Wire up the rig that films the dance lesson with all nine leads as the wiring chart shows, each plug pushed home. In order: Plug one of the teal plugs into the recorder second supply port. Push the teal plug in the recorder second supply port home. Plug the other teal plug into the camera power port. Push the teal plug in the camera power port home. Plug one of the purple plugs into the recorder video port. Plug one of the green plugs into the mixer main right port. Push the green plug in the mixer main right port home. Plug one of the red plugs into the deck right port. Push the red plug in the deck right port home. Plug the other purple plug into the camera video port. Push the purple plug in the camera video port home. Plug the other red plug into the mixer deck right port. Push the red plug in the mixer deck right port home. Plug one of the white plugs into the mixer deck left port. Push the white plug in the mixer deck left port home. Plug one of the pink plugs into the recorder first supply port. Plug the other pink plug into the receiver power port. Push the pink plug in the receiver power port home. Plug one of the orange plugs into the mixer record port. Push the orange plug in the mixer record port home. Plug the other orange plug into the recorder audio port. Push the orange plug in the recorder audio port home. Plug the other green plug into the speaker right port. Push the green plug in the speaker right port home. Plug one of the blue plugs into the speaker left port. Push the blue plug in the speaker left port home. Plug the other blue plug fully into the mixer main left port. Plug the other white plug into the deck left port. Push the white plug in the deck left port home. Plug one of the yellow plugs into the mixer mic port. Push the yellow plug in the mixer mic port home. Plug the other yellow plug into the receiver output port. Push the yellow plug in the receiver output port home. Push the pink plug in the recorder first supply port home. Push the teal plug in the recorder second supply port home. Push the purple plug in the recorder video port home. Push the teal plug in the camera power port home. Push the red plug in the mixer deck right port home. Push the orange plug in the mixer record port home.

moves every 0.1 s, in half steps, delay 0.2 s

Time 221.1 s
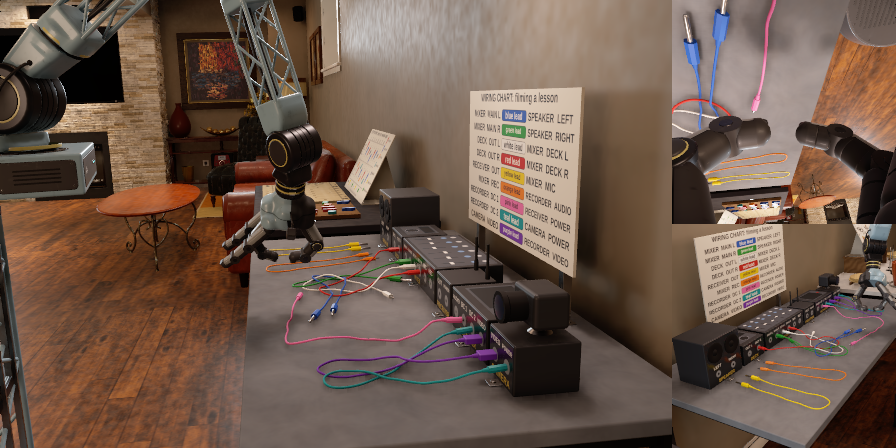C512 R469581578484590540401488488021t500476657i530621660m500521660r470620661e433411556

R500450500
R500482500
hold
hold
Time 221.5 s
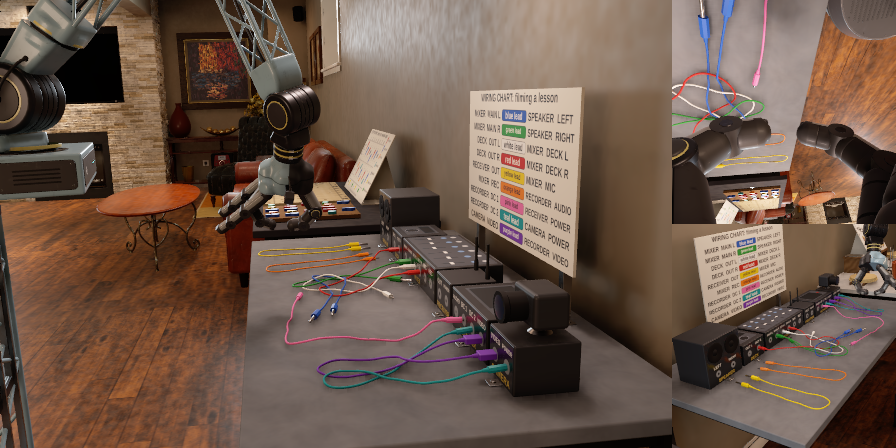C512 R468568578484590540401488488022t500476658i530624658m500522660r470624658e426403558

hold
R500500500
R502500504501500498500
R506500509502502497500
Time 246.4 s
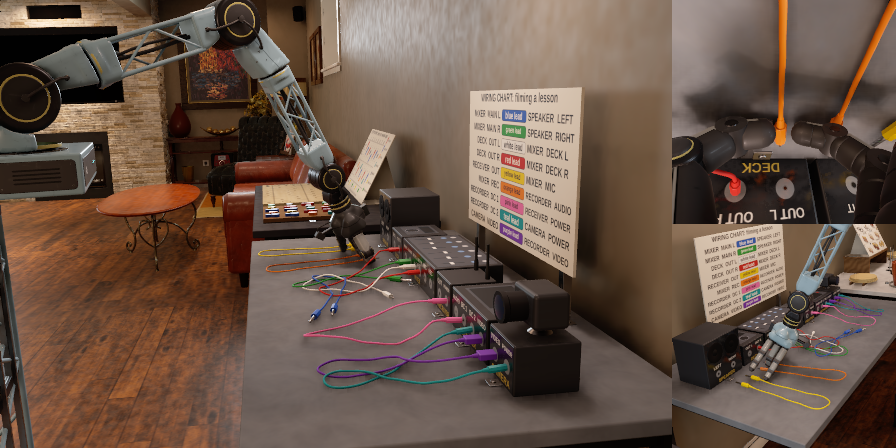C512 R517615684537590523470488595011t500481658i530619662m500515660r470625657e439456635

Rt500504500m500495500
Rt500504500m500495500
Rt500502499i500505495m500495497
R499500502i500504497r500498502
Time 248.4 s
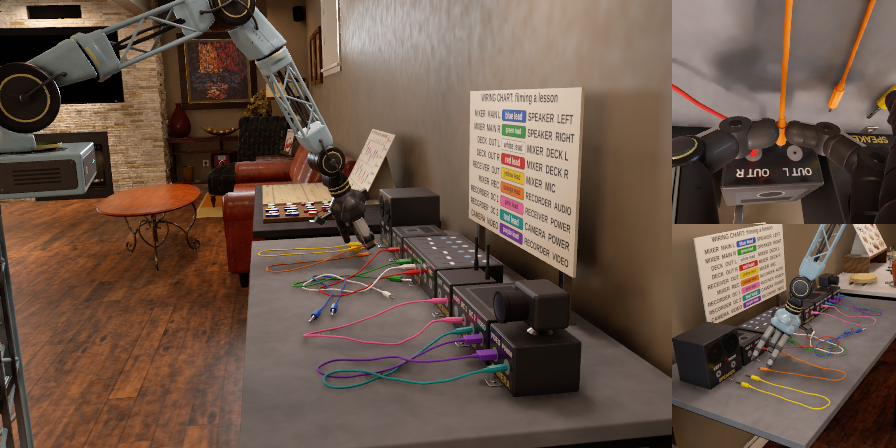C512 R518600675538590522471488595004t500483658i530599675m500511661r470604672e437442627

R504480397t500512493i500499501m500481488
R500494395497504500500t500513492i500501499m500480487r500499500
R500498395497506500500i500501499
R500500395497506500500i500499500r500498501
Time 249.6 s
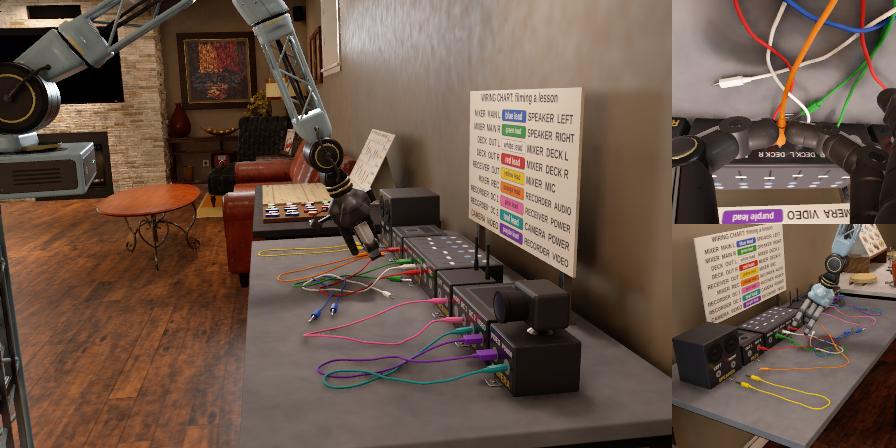C512 R519595611540590514481493598004t500483658i530595676m500511661r470595676e445428585

R530536436e528534454
R535542446499502502500e528542464
R535540456e526542474
R530534467498502499500e521536481
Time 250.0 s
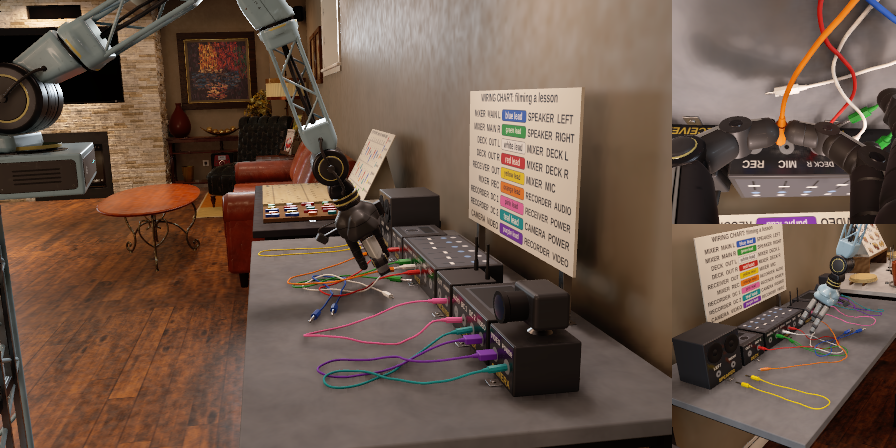C512 R526602596541591512484494598004t500483658i530595676m500511661r470595676e451434574

R519522479t500511493m500483489
Rt500510494m500484490
R501500498
hold
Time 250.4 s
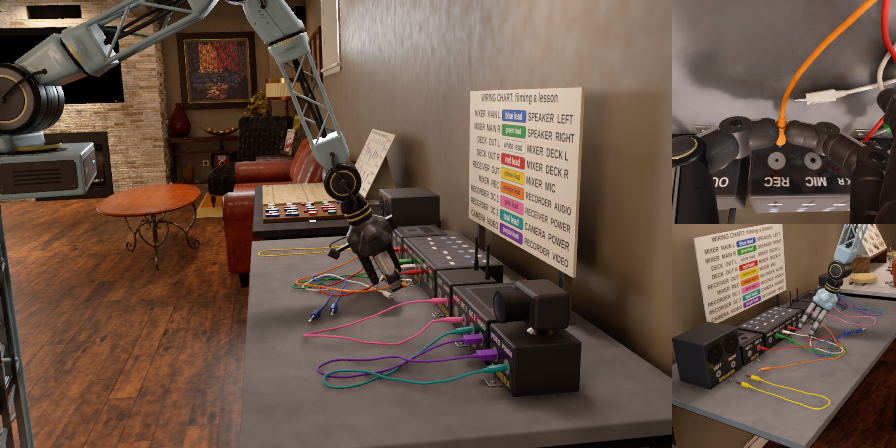C512 R530607591541591511485495599004t500483658i530595676m500511661r470595676e454440570

hold
Ri500513493r500515492
Ri500518490r500518490
Ri500517490r500517490
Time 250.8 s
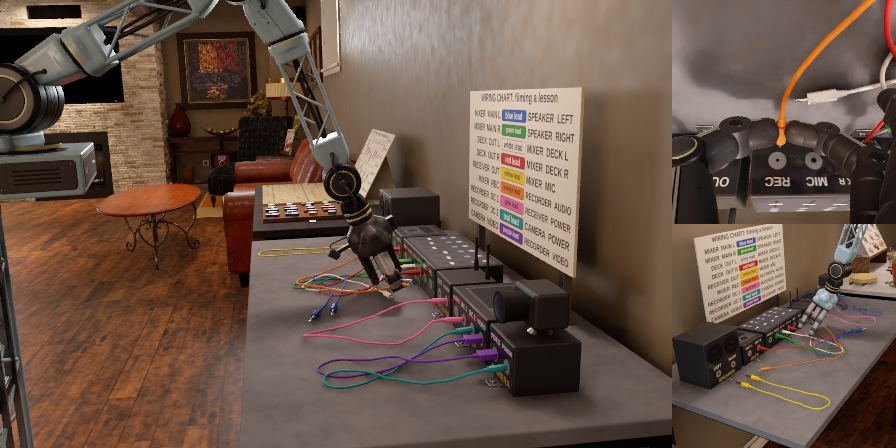C512 R530607592541591511485495599004t500483658i530597675m500511661r470597675e454440570

Ri500516489r500517488
Ri500512491r500515489
Ri500510493r500512490
Ri500506495
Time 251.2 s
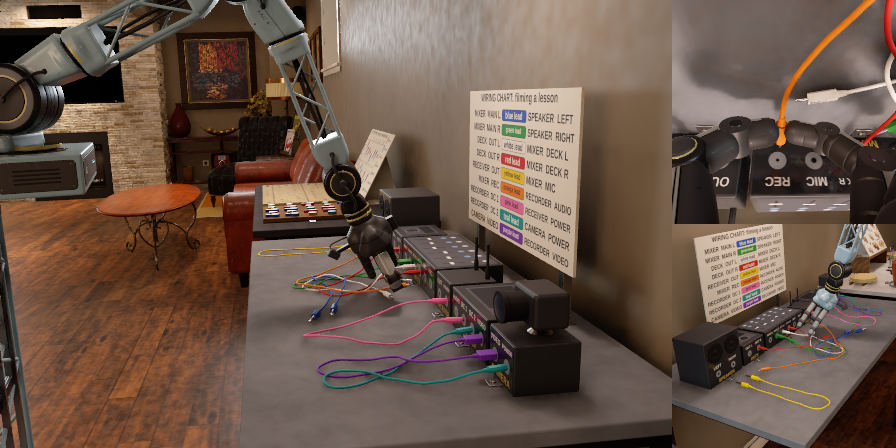C512 R530607592541590511485495599004t500483658i530618662m500511661r470620661e454440571

Ri500505496
hold
hold
R525498503499500504500
R548498504500498507500
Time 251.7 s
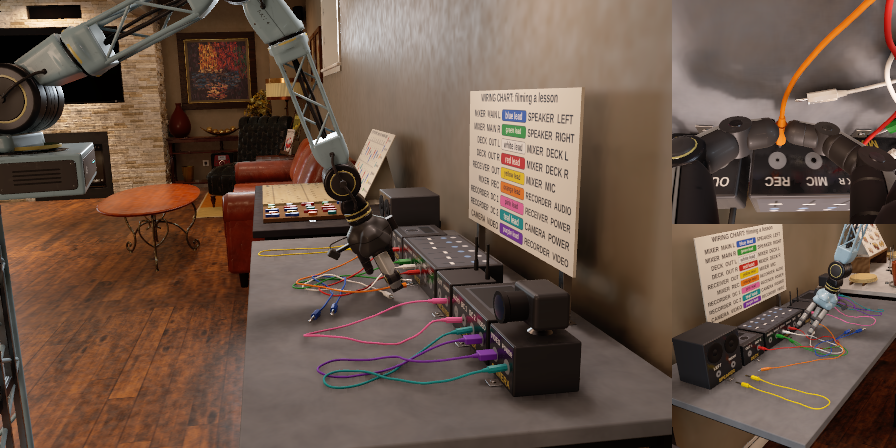C512 R530607592541590511485495599004t500483658i530626656m500511661r470626655e454440571

R553500505500498507500
R539500503499500504500
R529496503
R519498504
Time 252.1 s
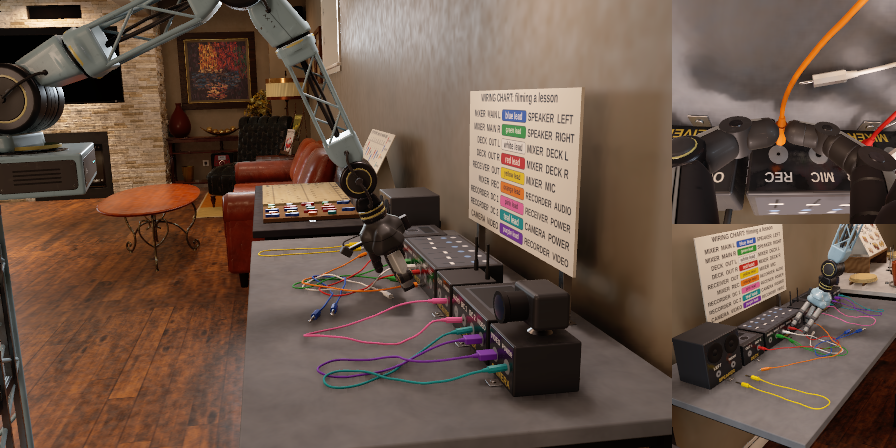C512 R538607592537592511484494599004t500483658i530626655m500511661r470626655e456444571

R510502500
hold
hold
hold
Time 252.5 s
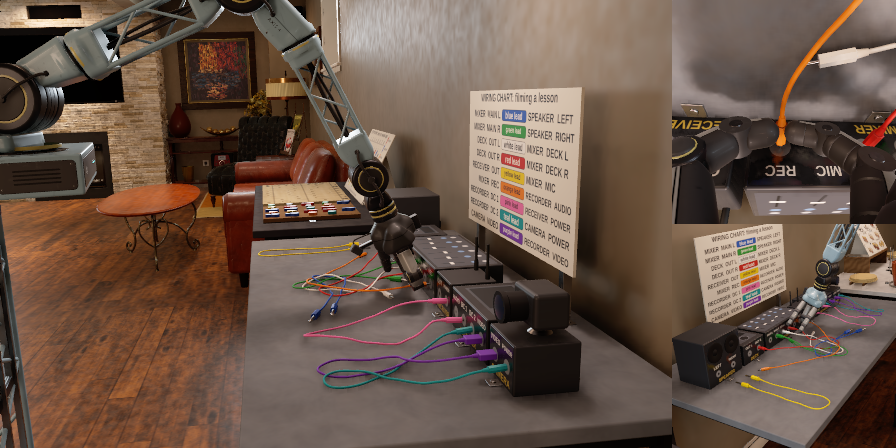C512 R542607593537592511484495599004t500483658i530626655m500511661r470626655e456445571

R504498501
R506498502
hold
hold
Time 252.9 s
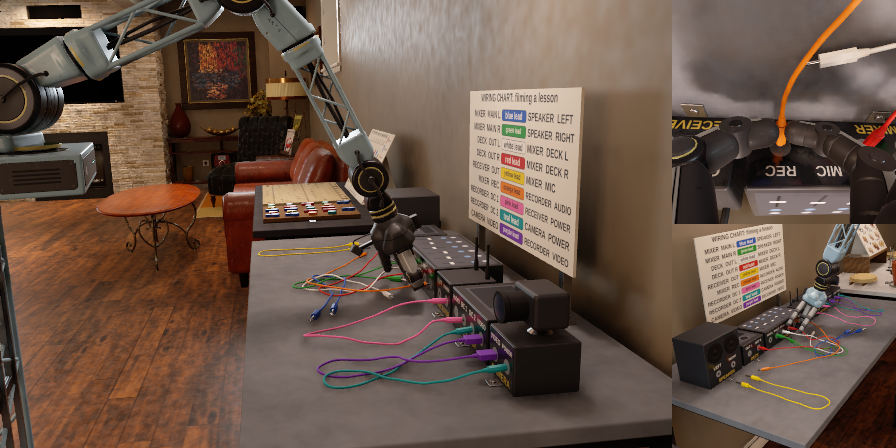C512 R542607593537592511484495599004t500483658i530626655m500511661r470626655e456445572

hold
R509498501499500502500
R510498502499500504500
R512498504498500506500
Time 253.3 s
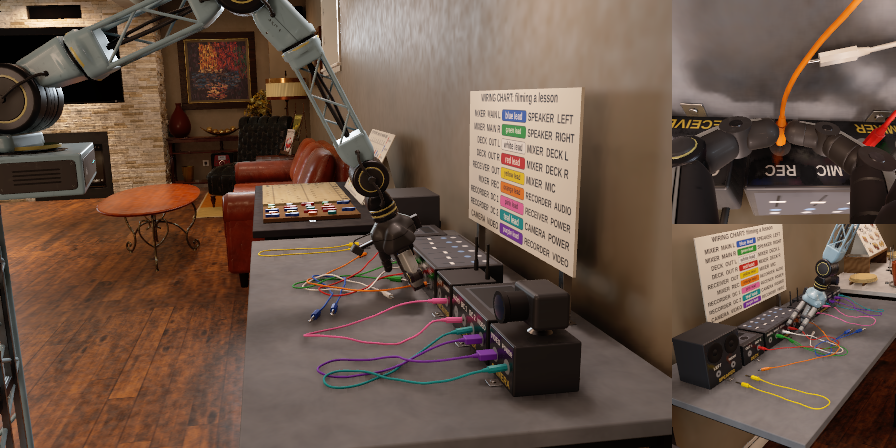C512 R542607593536593511484495599004t500483658i530626655m500511661r470626655e456445572

R512496504498500506500
hold
R508498503
hold
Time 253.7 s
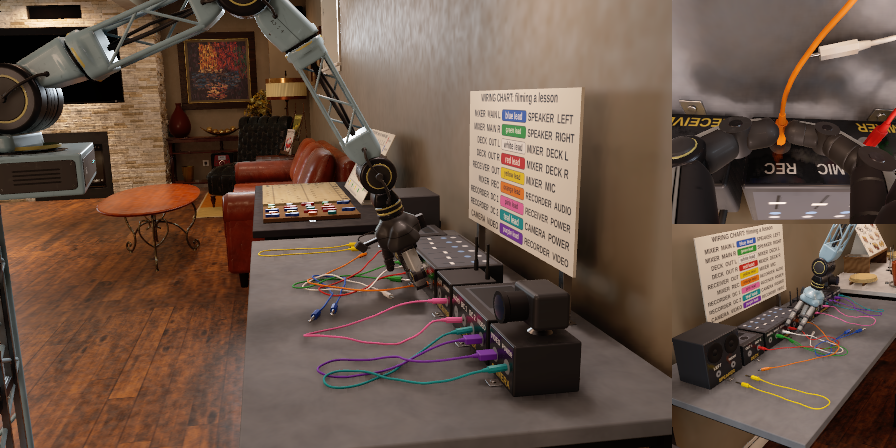C512 R543607593532594510484495599004t500483658i530626655m500511661r470626655e457446573

hold
Rr500499502
Rr500496504
hold
hold
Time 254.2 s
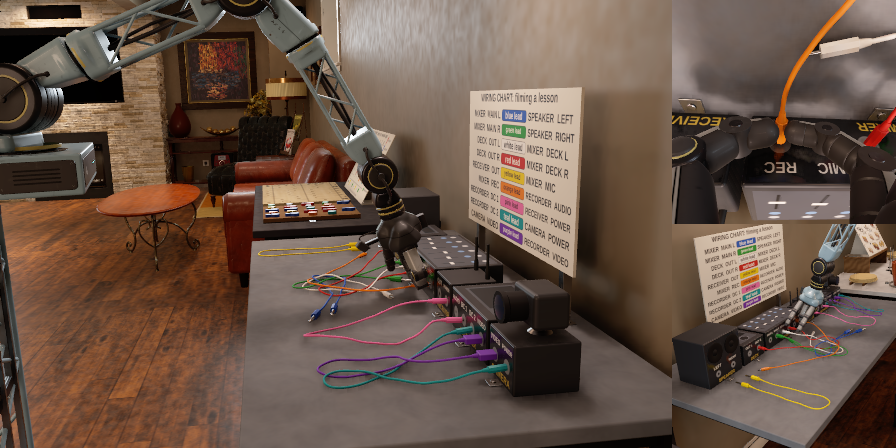C512 R544607593532594510484495599003t500483658i530626655m500510661r470627655e457446573

R506502502r500504496
hold
R508500503
R508496503
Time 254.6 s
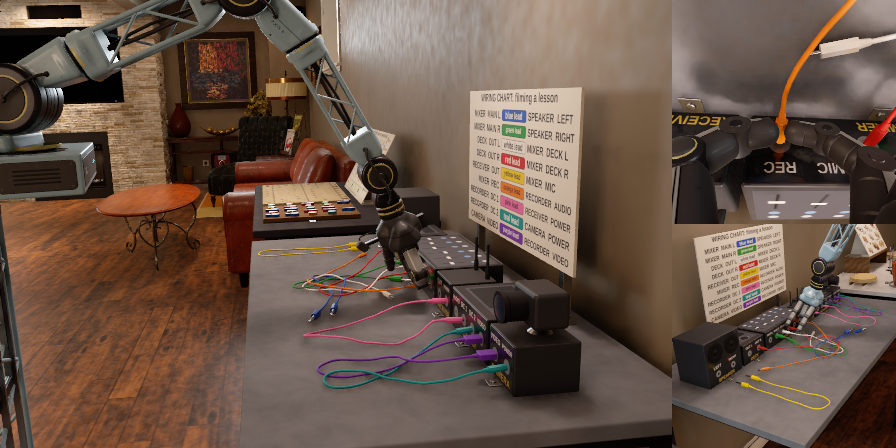C512 R544607593532594510484495599004t500483658i530626655m500510661r470624658e457447573

R510496502
R510498502
hold
hold
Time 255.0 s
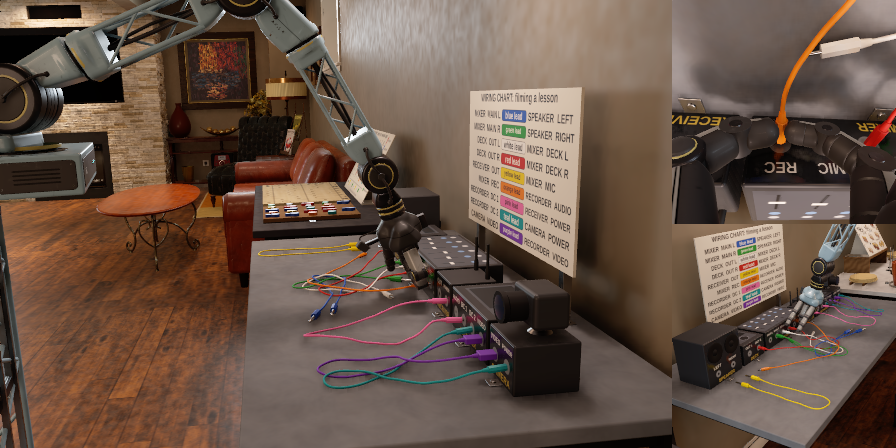C512 R544607593532594510483495599004t500483658i530626655m500511661r470625657e457447573

R505498503t500508496m500488493r500502498
R500498503t500503499m500496498r500501499
Rt500499500m500501500r500501500
hold
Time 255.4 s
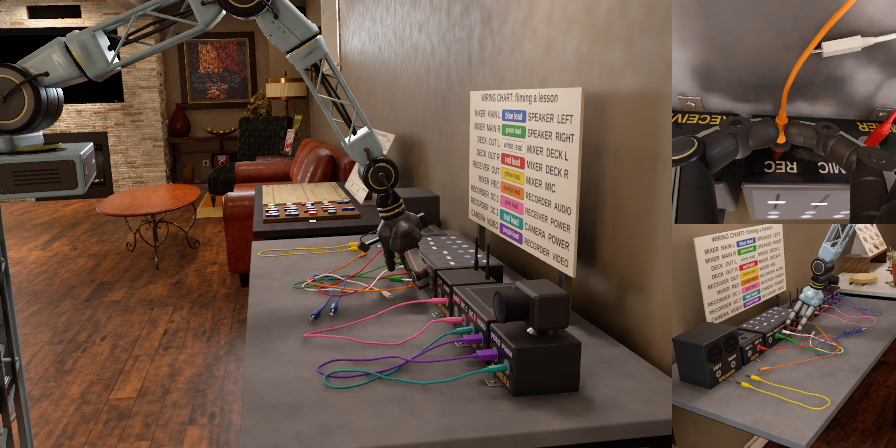C512 R544607593533594510483495598004t500483659i530626655m500510661r470625657e457447573

Rt500498500m500502500
R500500500502502501500
R493502500506502499500t500496500m500504500
R483502496510500497500t500494499m500508499
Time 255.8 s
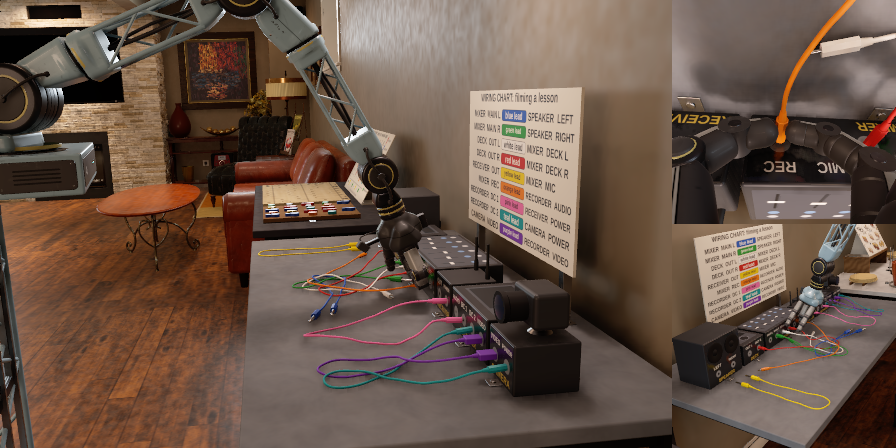C512 R544607594532594510483495598007t500482659i530626655m500512661r470624657e457447572

R477502494512500496500t500496499i500499501m500506499
R477504494513498495500t500499499
R482510497516496494500t500501500
R490516498519496494500
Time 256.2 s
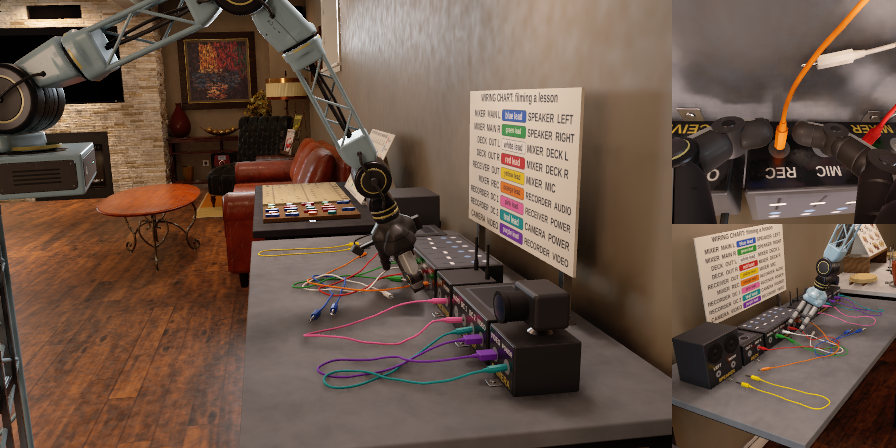C512 R540607593535592517482488598017t500478658i530626656m500518660r470625657e457446561

R495512497515498496500
hold
hold
R499500502503500500500
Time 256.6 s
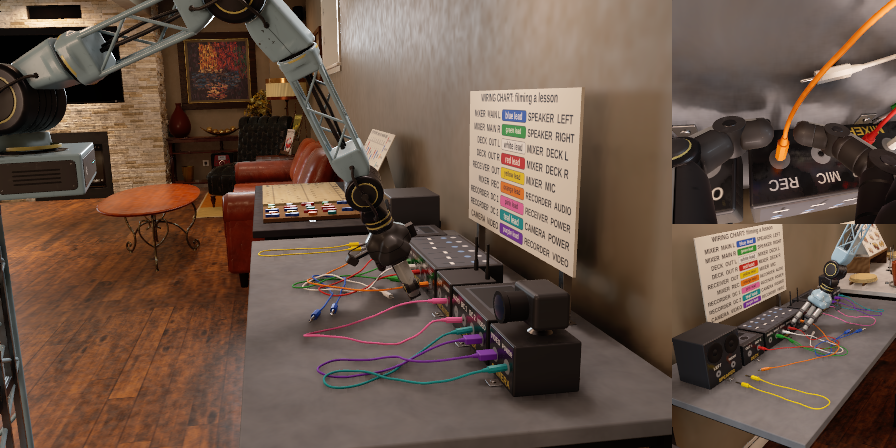C512 R539609593537589526480480596016t500479658i530625656m500519660r470625657e457450546

hold
hold
Rt500502500m500498500
R503500500t500505500m500495500
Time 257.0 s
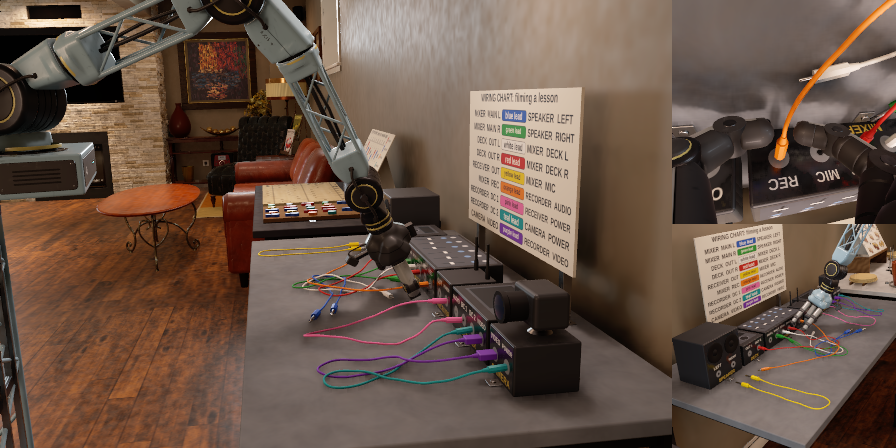C512 R539609593538589527480479596016t500479658i530625656m500519660r470625657e457451545

Rt500505500m500495500
Rt500505500m500495500
Rt500504500m500495500
Rt500504500m500495500
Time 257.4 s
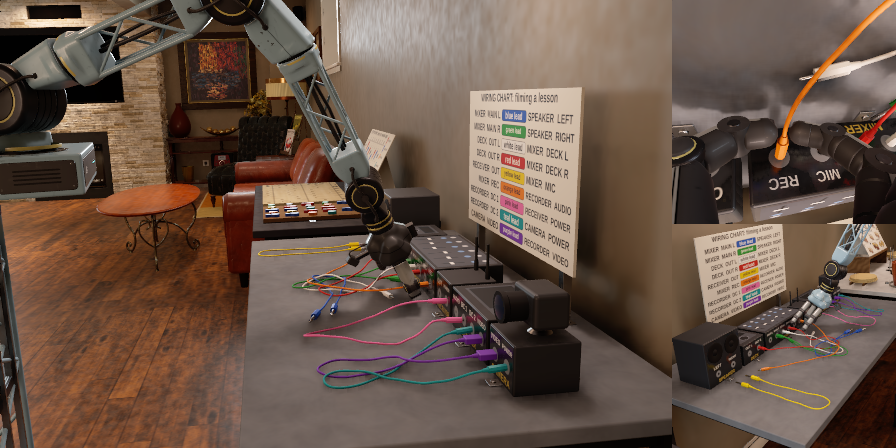C512 R539609593538589527480479596007t500483658i530625656m500514660r470625657e457451544

Rt500504500m500495500
Rt500504500m500494500
R506500502t500503498i500498501m500494497r500499500
R512500501t500508494i500493506m500486491r500496504
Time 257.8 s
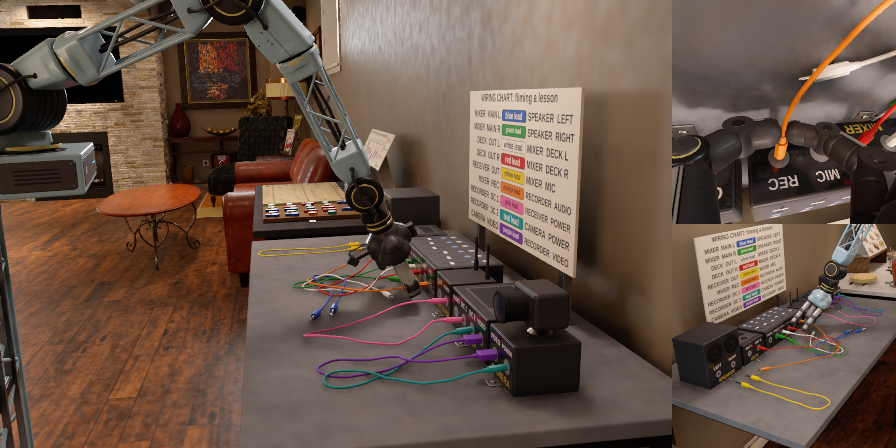C512 R539609593538589527480479596001t500486659i530625656m500510661r470625657e457451544

R516500501t500512492i500493506m500480487r500492507
R520498502t500514491i500492506m500477485r500491507
R523496502t500515491i500492506m500475484r500491507
R525496503t500517490i500492506m500473482r500492506
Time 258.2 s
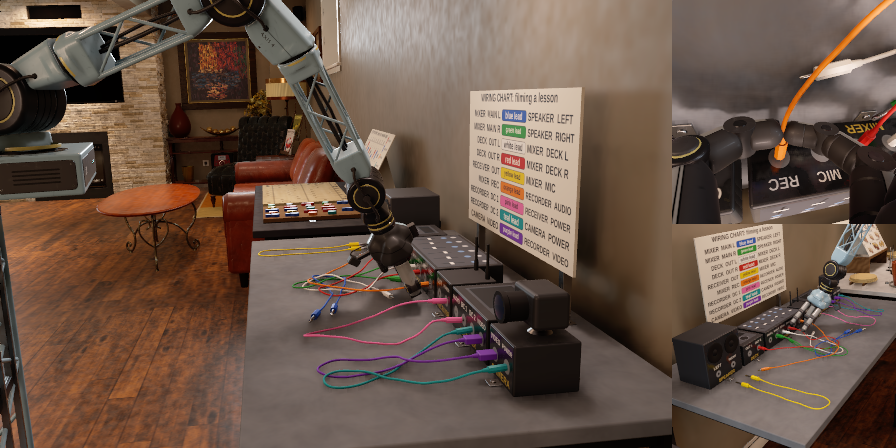C512 R540609593537589527480479596000t500487657i530618662m500509659r470617663e457452545

R520500502t500518488i500492505m500471479r500493505
R519500501t500518489i500492505r500496503
R519496501i500492505m500471480
R519492501i500492505
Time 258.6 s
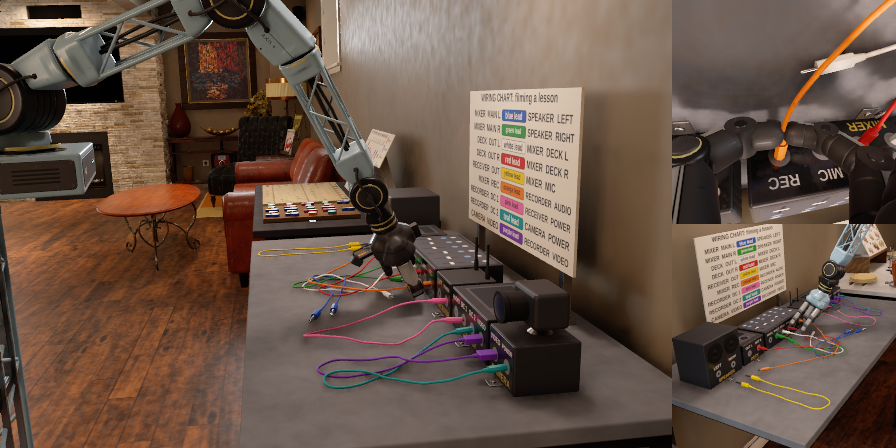C512 R541610593537589527480479596000t500488656i530609669m500509659r470609670e458453545

R519494501i500492505
R519498501i500491504
hold
hold
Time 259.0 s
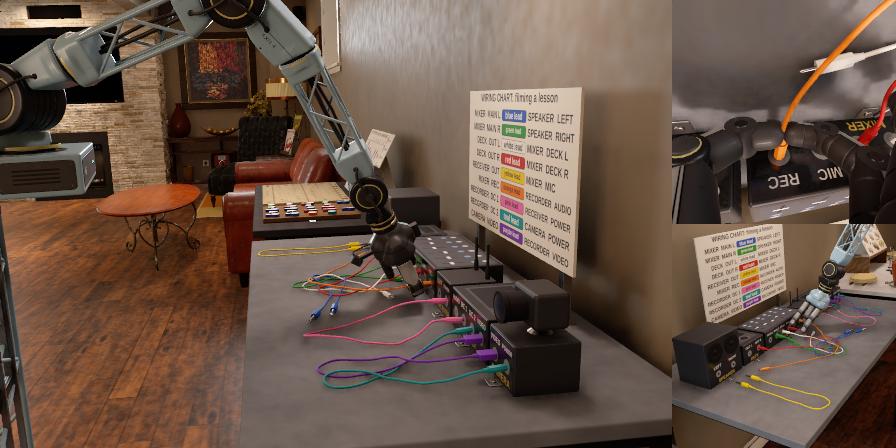C512 R541609593537589527480479596000t500488656i530601673m500509659r470608670e458452545

Ri500496502
R514496500t500516490i500498501m500473482
R508496499t500507495i500508496m500485490r500506496
R504496498t500495500i500520488m500503498r500510492
R501496498t500488502m500512501r500509493
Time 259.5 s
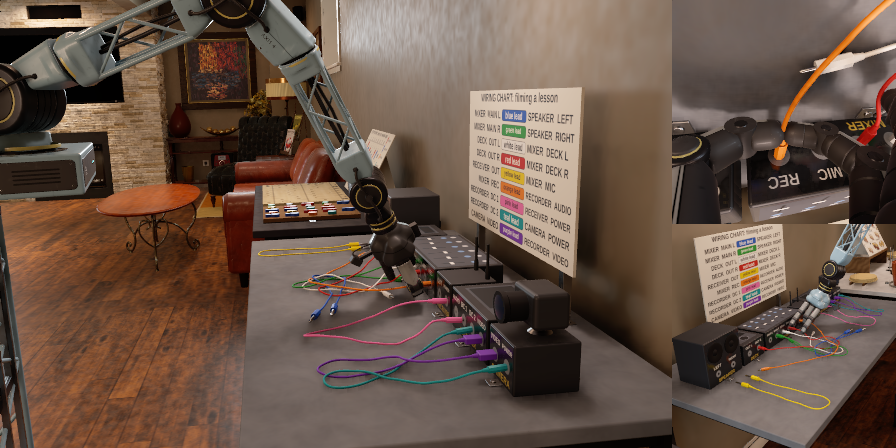C512 R541609593538589527481479596000t500488656i530599674m500509659r470609670e458452545

R498494499t500488503i500517488m500514502
R496488499t500490502i500511491m500512502
R494482498t500496500i500508494m500505501r500506495
R493476500m500501500
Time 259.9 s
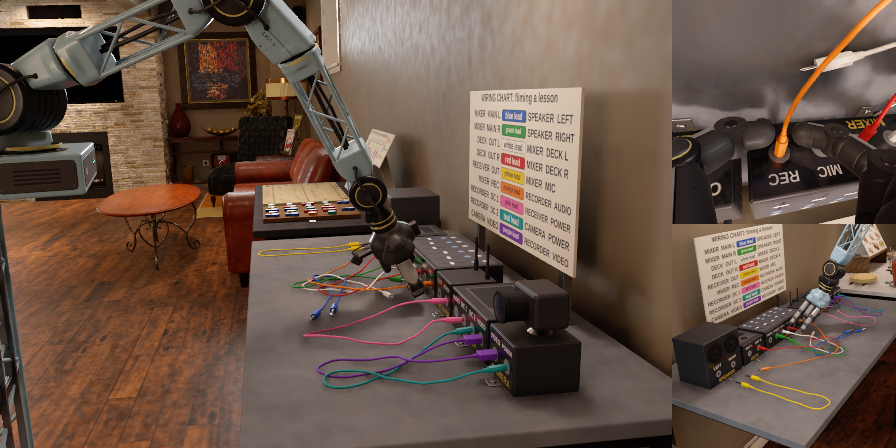C512 R541608593538589527480479596021t500477658i530621660m500522660r470614666e457451545

R490466508500498500500m500499500
R485448528500494500500r500505496
R478440556497490500500m500499500r500505496
R477446584497486500500r500505496
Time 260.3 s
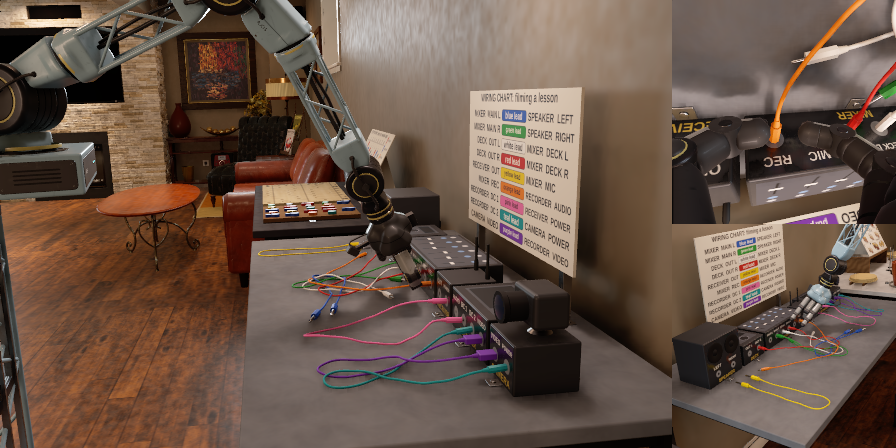C512 R538601595537588528478479595023t500476658i530625657m500522660r470615665e454444545

R475462605497480500500r500505496
R475482612497474500500r500505496
R476494615498470499500r500505496e504500564
R473500615498470499500r500504496e506506565
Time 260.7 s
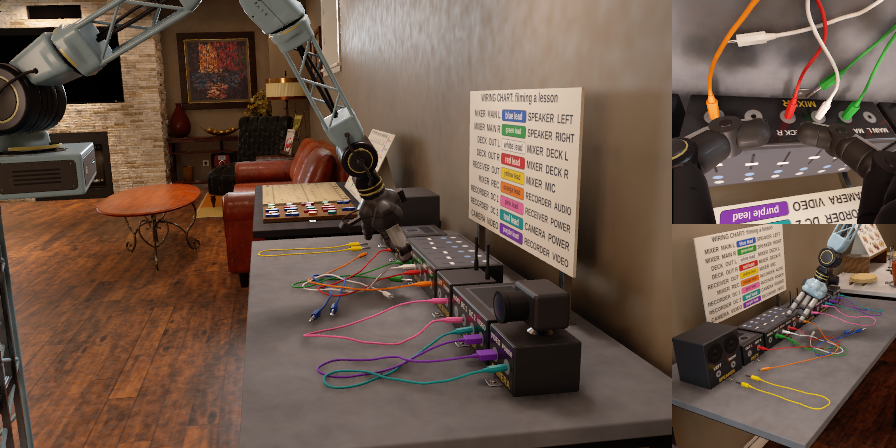C512 R533592615533589531465481592023t500476658i530625657m500522660r470620661e452437557

R473500618497470498500e505510562
R472500620497470498500r500502498
R473500615497470498500
R473498615498470499500
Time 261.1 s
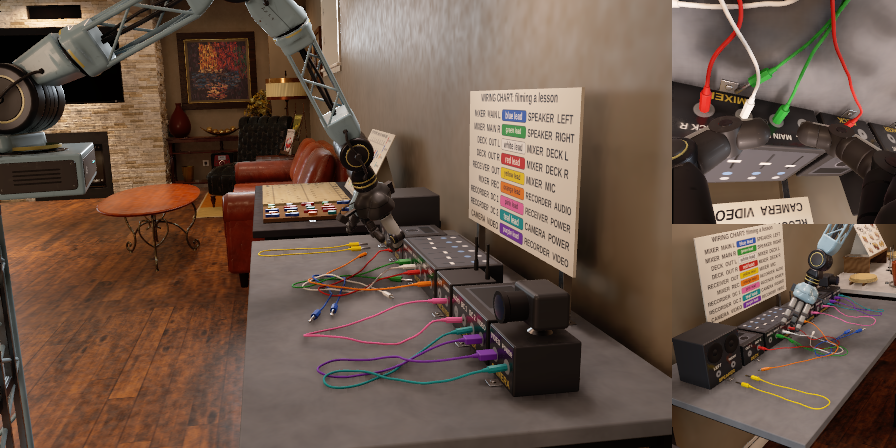C512 R527592640527589536446484582023t500476658i530625657m500522660r470624657e453439571

R473500615498472499500
R476500615498472499500
R474504614498472499500
R474512606500474497500
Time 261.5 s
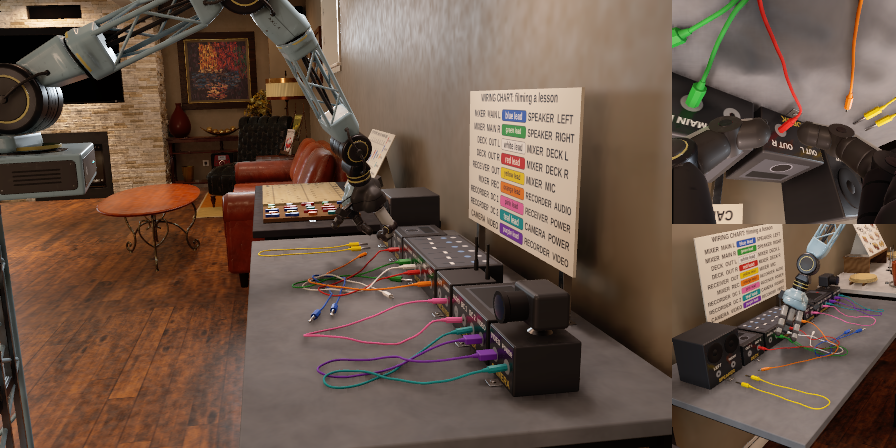C512 R522592665520590539429486569023t500476658i530625657m500522660r470625657e454443583

R478526594500478497500
R483540581500484497500
R484548565498488499500e505546552
R488544548500492500500e503540541
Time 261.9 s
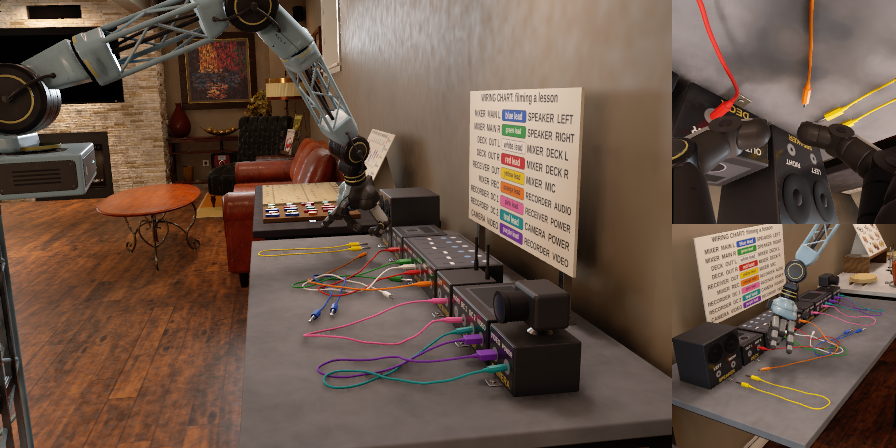C512 R517597685515590541418487557023t500476658i530625657m500522660r470625657e455452595

R493530531501496498500e503530527
R497514515501498498500
hold
hold
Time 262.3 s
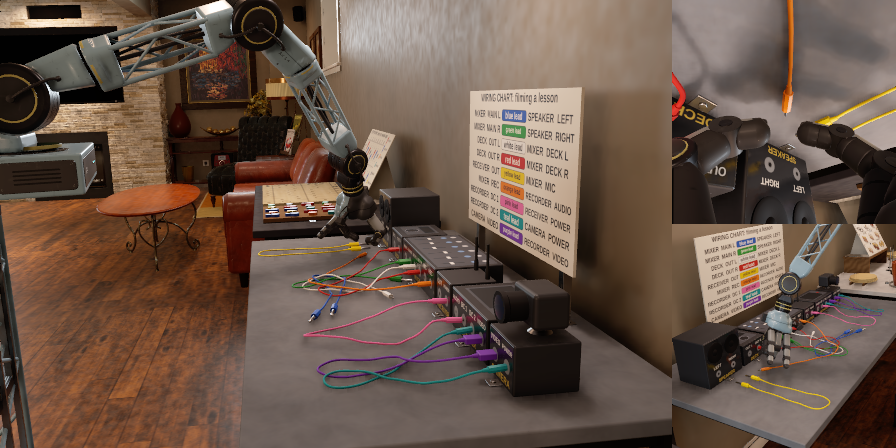C512 R515604693513590541416488553023t500476658i530625657m500522660r470625657e456458601

hold
R493522503500504500500
R487542508500508500500
R488550511
R494538505500504500500
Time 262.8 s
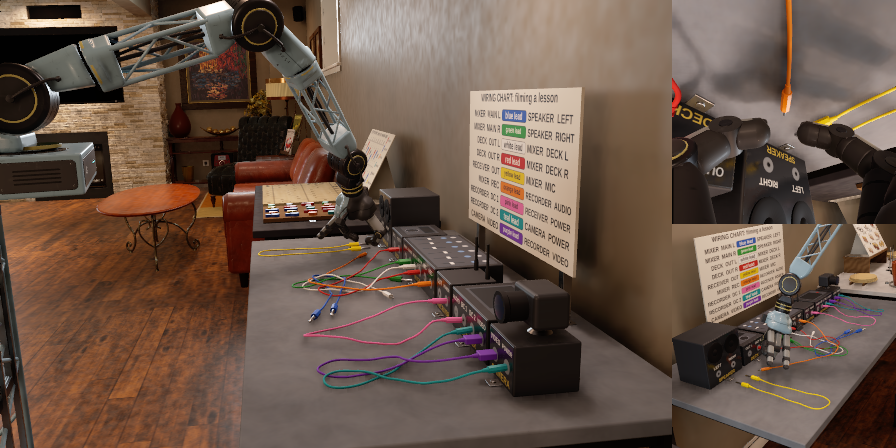C512 R514607693514590541417488554023t500476658i530625657m500522660r470625657e456460604

R498530499
R500522500501502498500
R499514502
Rt500500501
